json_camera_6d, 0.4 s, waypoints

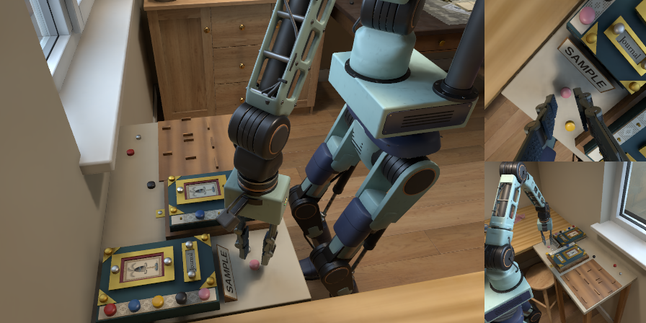R 25 169 704, 0 76 65, -94 -22 26, 31. Base. Camera 632, 0 -76 -65
{"arm": {"position": [0.025, 0.169, 0.704], "rotation": [-0.335, 0.613, -0.715, -0.942, -0.216, 0.256], "gripper": 0.031}, "base": [0.000, 0.000, 0.000]}

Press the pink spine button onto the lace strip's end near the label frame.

{"arm": {"position": [0.025, 0.171, 0.708], "rotation": [-0.336, 0.612, -0.716, -0.942, -0.217, 0.256], "gripper": 0.031}, "base": [0.000, 0.000, 0.000]}
